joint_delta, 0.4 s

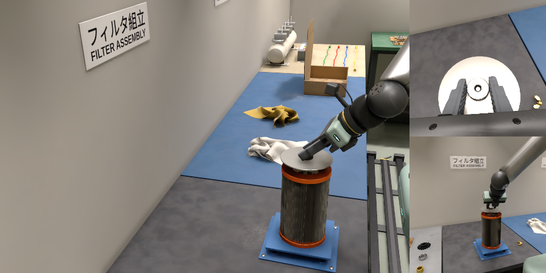R joints -21 0 33 134 -68 44 -66, 389 233 1074, 71 -12 -69, -17 -99 0, 32. Torso joints 521. Camera 309 1178 1545, 31 -86 -42, -95 -32 -4

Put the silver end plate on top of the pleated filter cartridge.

R499508501504489499513488
